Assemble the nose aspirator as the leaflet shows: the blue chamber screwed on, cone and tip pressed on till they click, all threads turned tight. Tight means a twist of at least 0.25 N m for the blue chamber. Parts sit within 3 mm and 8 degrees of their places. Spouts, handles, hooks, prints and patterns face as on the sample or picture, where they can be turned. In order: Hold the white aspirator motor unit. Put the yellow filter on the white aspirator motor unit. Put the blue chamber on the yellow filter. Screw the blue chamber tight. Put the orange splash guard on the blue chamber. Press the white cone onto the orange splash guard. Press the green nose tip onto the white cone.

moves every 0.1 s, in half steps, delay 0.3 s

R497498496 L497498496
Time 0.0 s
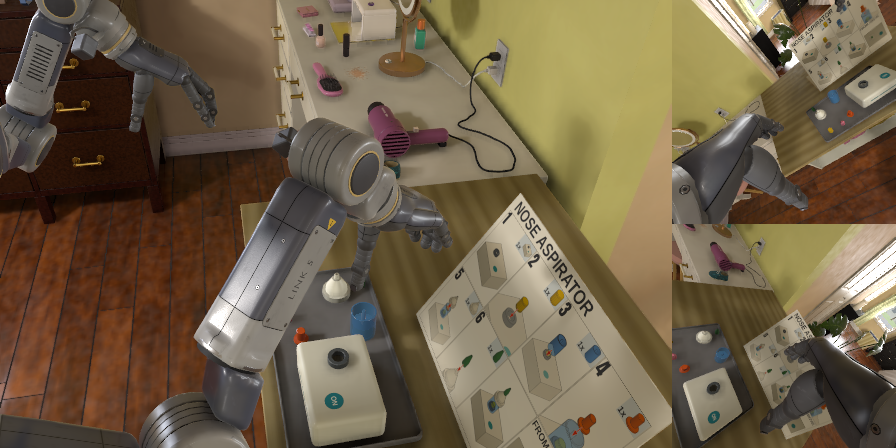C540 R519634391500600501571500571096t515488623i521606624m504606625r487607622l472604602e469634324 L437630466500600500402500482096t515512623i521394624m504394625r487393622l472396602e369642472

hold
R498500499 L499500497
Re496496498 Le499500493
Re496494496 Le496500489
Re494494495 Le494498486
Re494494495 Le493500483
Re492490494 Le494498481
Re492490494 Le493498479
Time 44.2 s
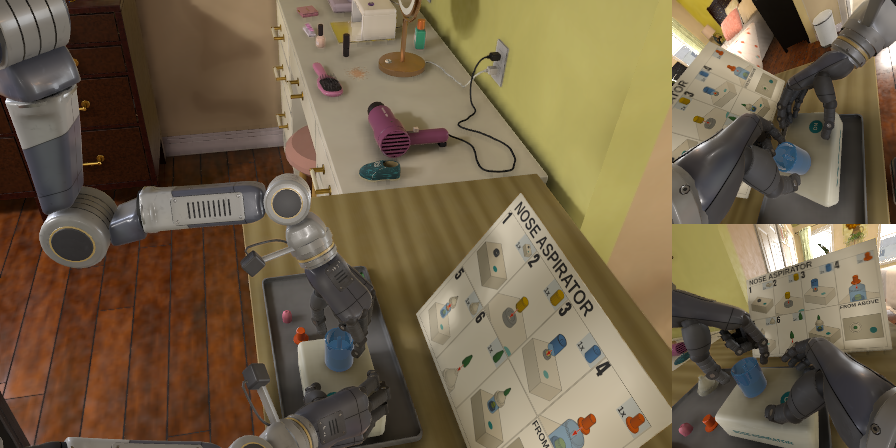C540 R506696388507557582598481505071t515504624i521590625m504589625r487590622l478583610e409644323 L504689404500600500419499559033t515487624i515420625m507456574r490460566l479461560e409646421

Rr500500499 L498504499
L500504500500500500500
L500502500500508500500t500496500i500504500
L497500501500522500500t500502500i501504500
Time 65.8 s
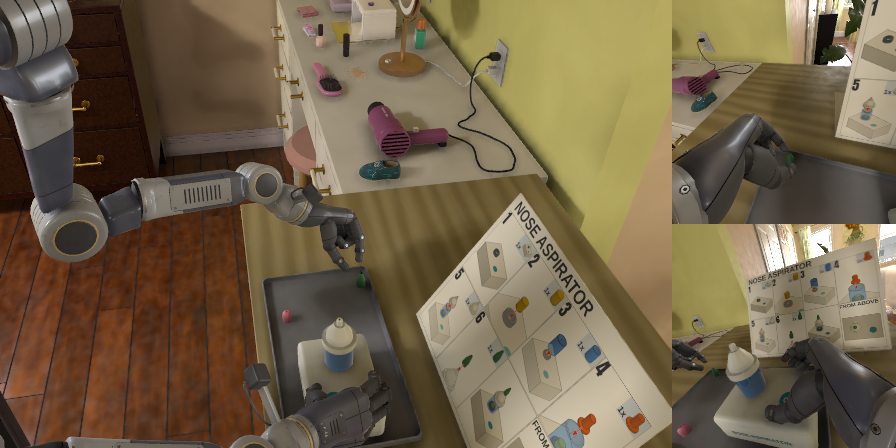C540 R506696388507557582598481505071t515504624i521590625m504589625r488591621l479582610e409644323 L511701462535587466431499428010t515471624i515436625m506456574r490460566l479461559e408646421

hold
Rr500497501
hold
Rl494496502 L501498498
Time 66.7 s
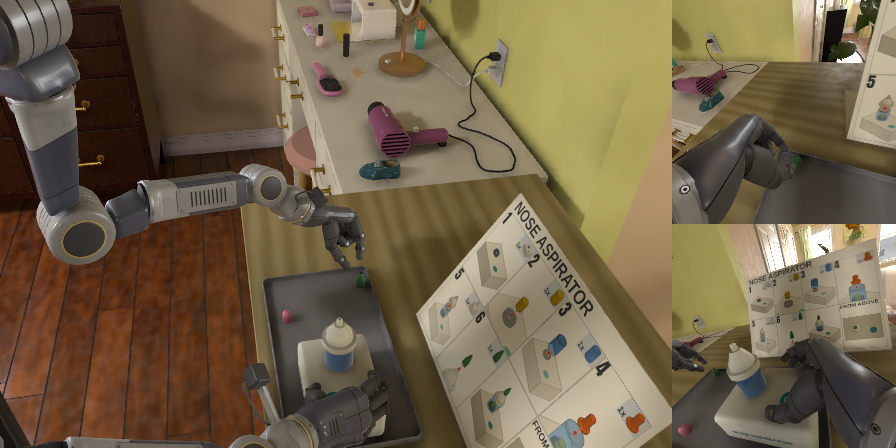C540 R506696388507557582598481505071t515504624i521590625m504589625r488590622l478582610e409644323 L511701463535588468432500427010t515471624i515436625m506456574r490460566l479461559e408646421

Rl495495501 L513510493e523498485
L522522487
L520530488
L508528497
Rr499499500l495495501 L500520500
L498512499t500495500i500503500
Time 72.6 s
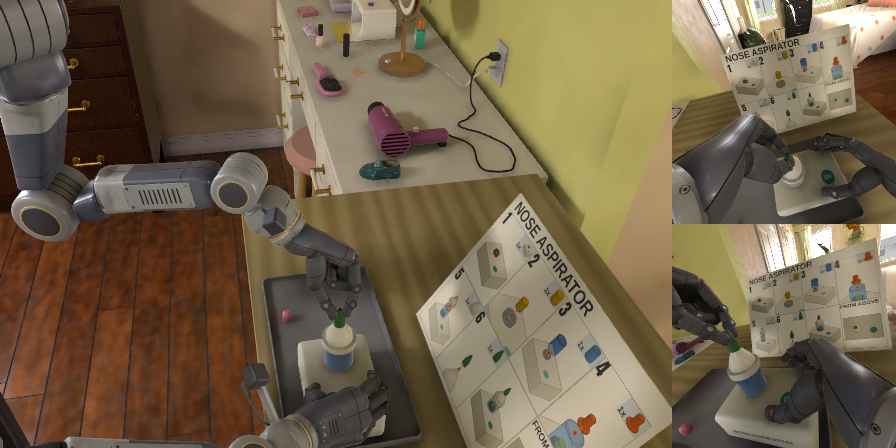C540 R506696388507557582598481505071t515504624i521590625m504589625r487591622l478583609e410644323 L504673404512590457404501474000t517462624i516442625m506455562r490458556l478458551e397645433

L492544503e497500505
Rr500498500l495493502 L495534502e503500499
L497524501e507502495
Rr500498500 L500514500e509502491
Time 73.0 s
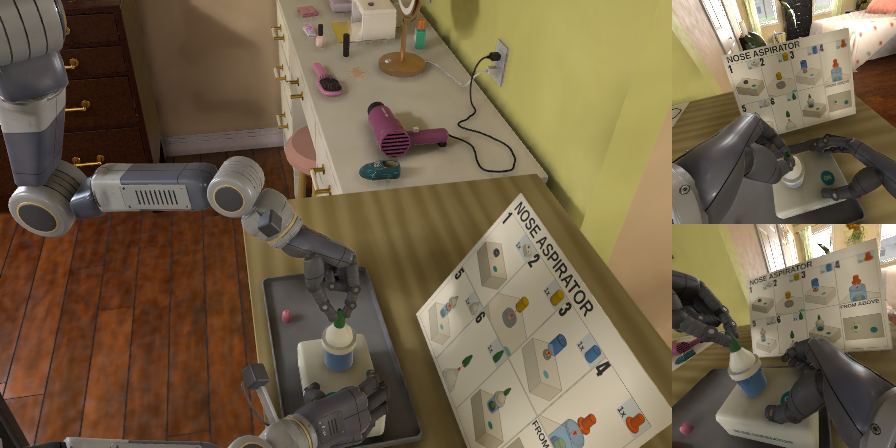C540 R506696388507557582598481505071t515504624i521590625m504589625r487591622l478583609e410644323 L503673405515589456404503474000t518462624i516442625m506455562r490457556l478458551e396645435

L500504500
L500504500502500505500
Rl495495501 Lt500486495i502513495
hold
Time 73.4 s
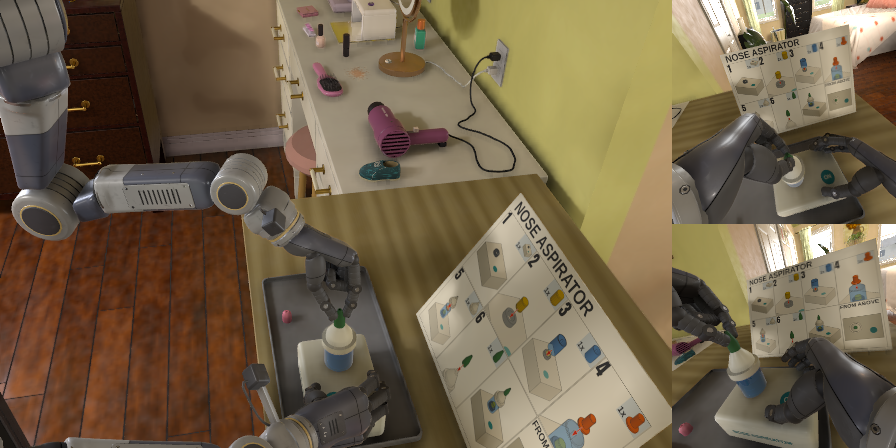C540 R506696388507557582598481505071t515504624i521590625m504589625r487590622l478582610e410645323 L504673404512590457403501474000t516462624i516442625m506455562r490457556l478458551e397646434

Rl495496501
Lt501489497i502509497
Rl495496501 L497504501t500496499i500503499
L497500501t500501500i500499500
Rl495497501 L500500500t500502500i500498500
Rr500499499 Lt500504500i500497500
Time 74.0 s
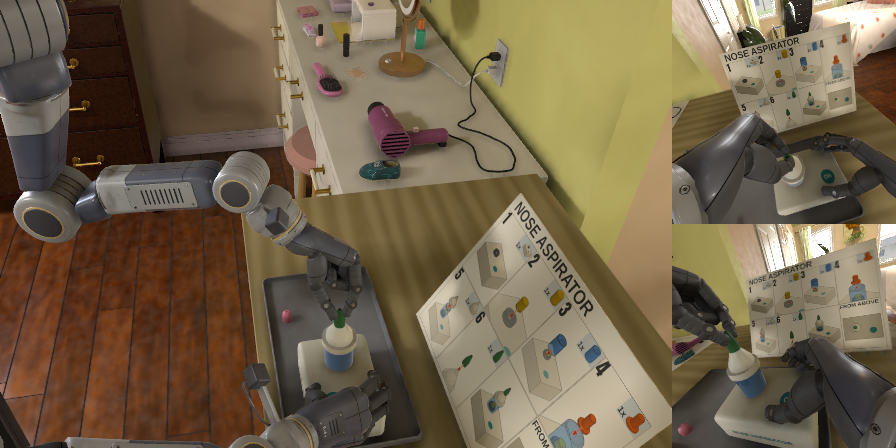C540 R506696388507557582598481505071t515504624i521590625m504589625r487590622l479582610e410644323 L504673404511590458404499474000t516463624i516442625m506455562r490457556l478458551e398646433

hold
hold
R495490502 L498482499t499505500i499497500m500500502r500501502l500501502
R493472501r499500501l494498501 L497466501t499513500i499489500m500501507r500500504l500501503
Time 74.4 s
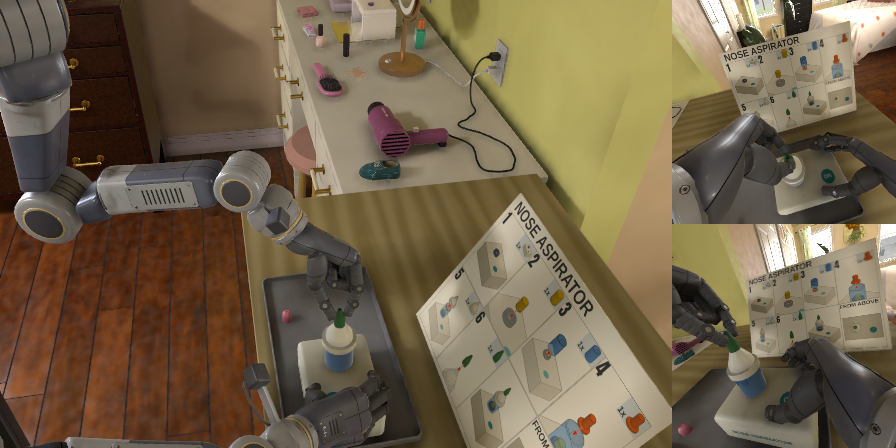C540 R506696388507557582598481505071t515504624i521590625m504589625r488590621l479582610e409644323 L504673405510590458403499474003t516466624i516439625m506455562r490457556l478458551e398646432

R492460489r500501501l496500500 L488458510t499519500i499482500m500501505r500501504l501503504
R487458473l498509499 L477458519m500501508r500502506l501501505
R478462451l499510498 L459462537i500491500m500500506l500500503
R470466435 L447466551r500501504l500500503
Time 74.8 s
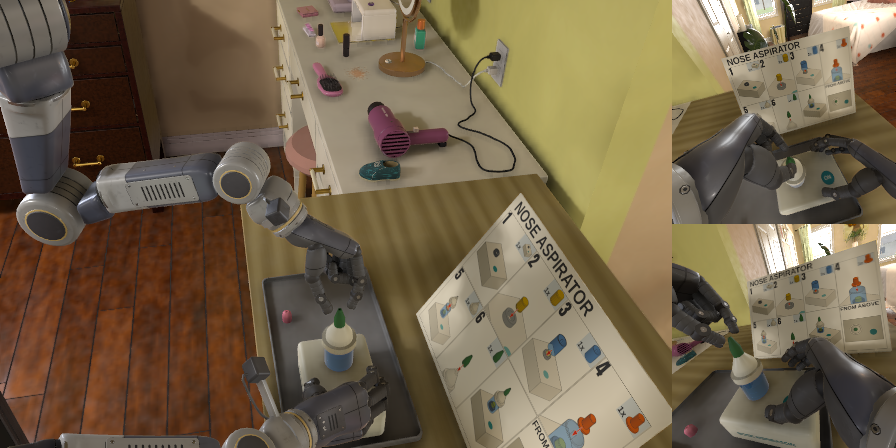C540 R505692388506557582598482505071t515504624i521590625m504589625r487590621l474580611e408644322 L504668405510590458404499474015t515474624i515432625m507456566r490458559l478459553e399646431

R471470438l500504499 L450470549
R477478452 L461478536m500500501r500500502l500500502e468488531
R489488474 L480490517
L494498504l500500501
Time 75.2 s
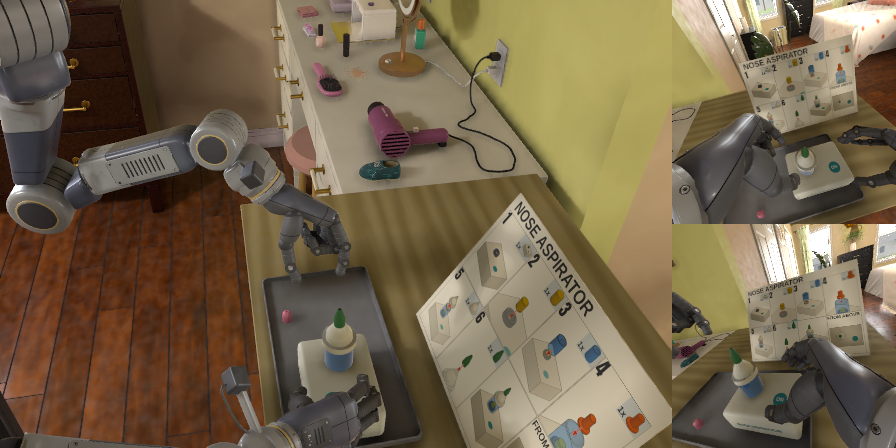C540 R501684377506557582598483505071t515504624i521590625m504589625r488590622l473588610e400641324 L495660414510590458404499474033t515486624i515420625m506457573r490460564l478461558e393645436

R501500498
hold
R498500499
hold
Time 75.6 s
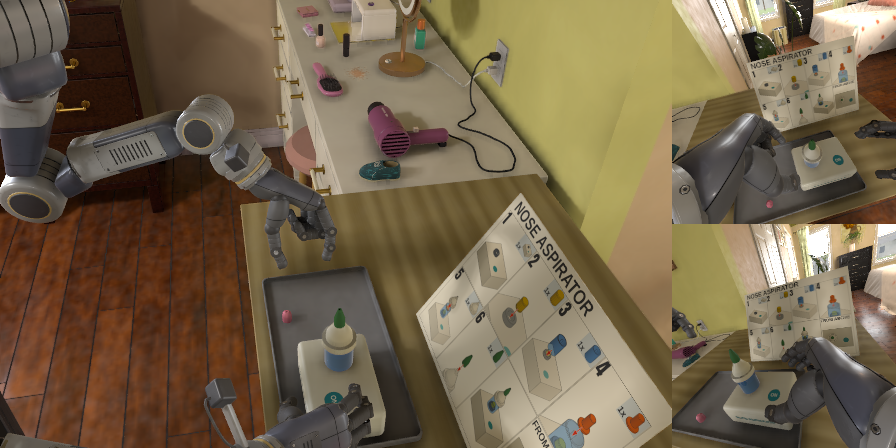C540 R498682372506557582598483505071t515503624i521590625m504589625r488590622l473592608e396640325 L491658417510590458404499474033t515487624i515420625m506457574r490460566l478461559e389643441

hold
R497502501
hold
hold
hold
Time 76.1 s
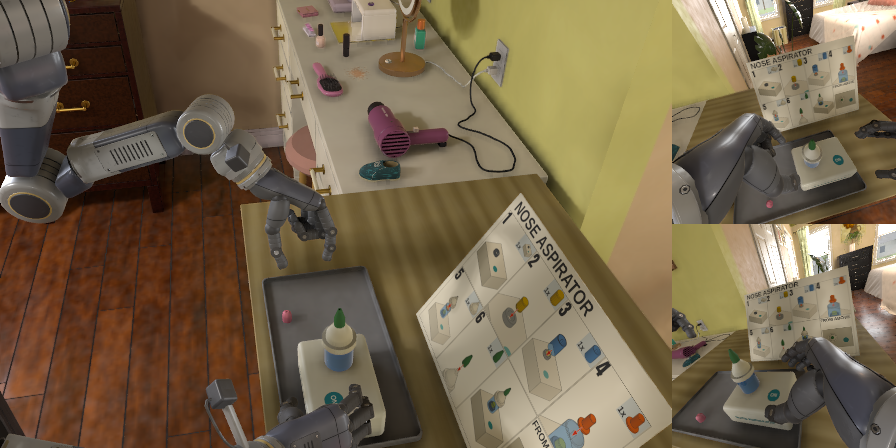C540 R498682372506556582598483505071t515503624i521590625m504589625r488590622l473592608e396640325 L491658417510590458404499474033t515487624i515420625m506457574r490460566l478461560e389643441

R498498499
hold
hold
hold
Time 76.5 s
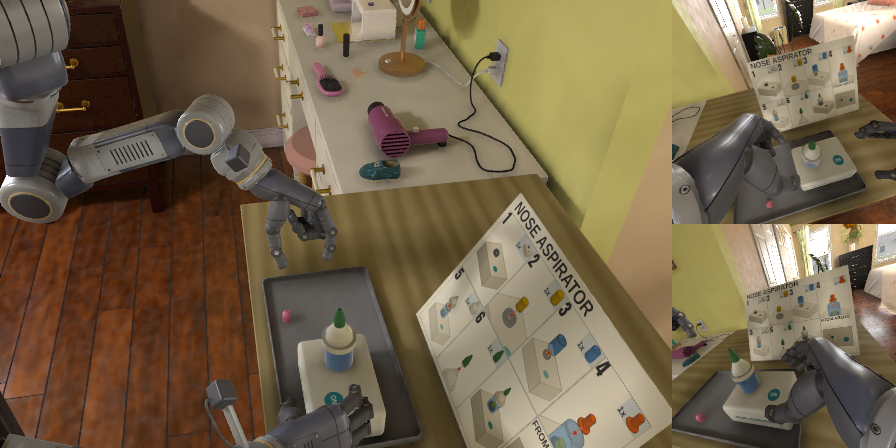C540 R498682372506556582598483505071t515503624i521590625m504589625r488590622l473592608e396640325 L491658417510590458404499474033t515487624i515420625m506457574r490460566l478461560e389643441

hold
hold
hold
hold
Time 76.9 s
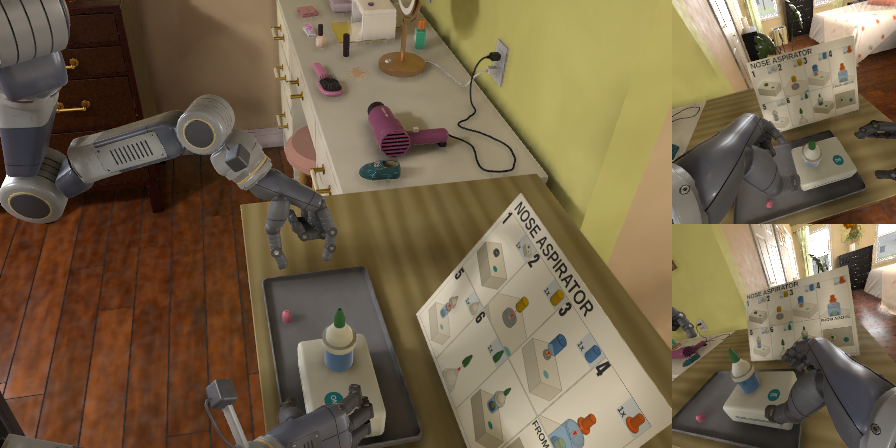C540 R498682372506556582598483505071t515503624i521590625m504589625r488590622l473592608e396640325 L491658417510590458404499474033t515487624i515420625m506457574r490460566l478461560e389643441

done
